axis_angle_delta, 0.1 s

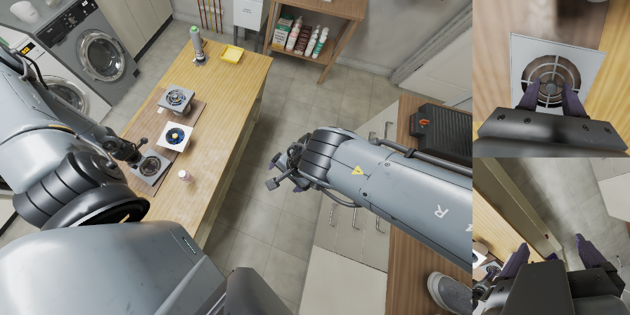R 392 11 350, 0 0 -100, 0 -100 0, 94. L 36 539 52, 0 0 -100, 24 -97 0, 44. Base. Camera 198 39 855, 24 24 -94, 72 -70 0

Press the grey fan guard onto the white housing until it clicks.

left position: 0.0 0.0 -0.2; rotation: 0.77 0.14 -0.62 0.2; gripper: 0.4
base: 0.0 0.0 0.0
